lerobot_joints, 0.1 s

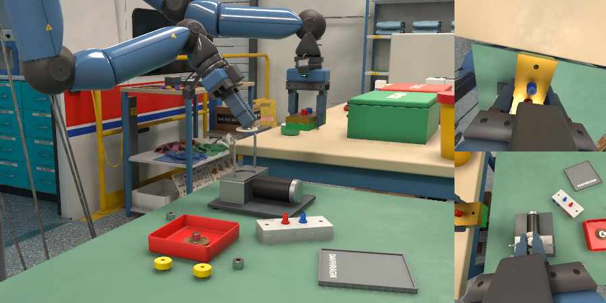R joints -35 4 104 -32 -87 55, 513 -58 190, 56 -25 -79, -41 -91 0, 12. L joints -14 48 39 0 -87 73, 671 66 171, 0 0 -100, 85 -53 0, 58. Torso joints 801. Base. Camera 386 -1166 347, 7 98 -20, 100 -7 0
{"right_j1.pos": -34.7, "right_j2.pos": 3.6, "right_j3.pos": 104.3, "right_j4.pos": -31.5, "right_j5.pos": -86.6, "right_j6.pos": 54.7, "right_grip.pos": 13, "left_j1.pos": -14.4, "left_j2.pos": 48.0, "left_j3.pos": 38.9, "left_j4.pos": -0.1, "left_j5.pos": -87.0, "left_j6.pos": 72.7, "left_grip.pos": 62, "t1.pos": 800.9, "forward.pos": 0.0, "left.pos": 0.0, "turn_left.pos": 0.0}

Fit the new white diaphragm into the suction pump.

{"right_j1.pos": -35.7, "right_j2.pos": 3.5, "right_j3.pos": 103.7, "right_j4.pos": -31.8, "right_j5.pos": -86.6, "right_j6.pos": 55.9, "right_grip.pos": 0, "left_j1.pos": -14.5, "left_j2.pos": 47.5, "left_j3.pos": 40.5, "left_j4.pos": -0.2, "left_j5.pos": -88.1, "left_j6.pos": 72.7, "left_grip.pos": 50, "t1.pos": 801.2, "forward.pos": 0.1, "left.pos": 0.0, "turn_left.pos": 0.0}
